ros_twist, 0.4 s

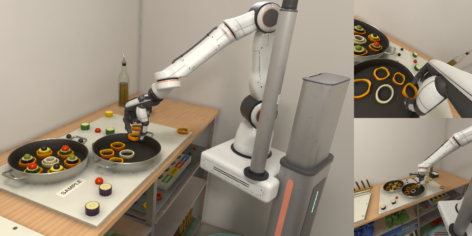R 409 344 83, 2 1 -100, 100 8 2, 29, tips 22 32 176, 22 101 178, 9 64 89, -14 60 80, -31 59 72. Base. Camera -501 1053 599, 65 -68 -35, -70 -71 8

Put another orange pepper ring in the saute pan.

twist: {linear: {x: -0.017, y: -0.008, z: -0.034}, angular: {x: 0.00, y: 0.00, z: 0.01}}
gripper: {position: 0.013}
thumb: {thumb_x: 0.000, thumb_y: 0.000, thumb_z: 0.000}
index: {index_x: 0.000, index_y: 0.000, index_z: 0.000}
middle: {middle_x: 0.000, middle_y: 0.000, middle_z: 0.000}
ring: {ring_x: 0.000, ring_y: 0.000, ring_z: 0.000}
little: {little_x: 0.000, little_y: 0.000, little_z: 0.000}
cmd_vel: {linear: {x: 0.000, y: 0.000}, angular: {z: 0.000}}
